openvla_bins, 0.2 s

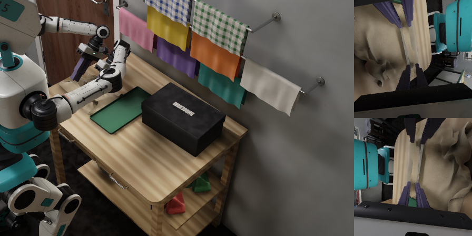R -389 -107 2133, -54 82 17, 50 15 85, 18. L -485 -191 2197, -54 83 16, -49 -15 -86, 18. Base. Camera 1480, 7 -71 -70

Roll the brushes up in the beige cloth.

130 127 129 128 128 128 36 129 128 130 128 128 128 36 128 128 128
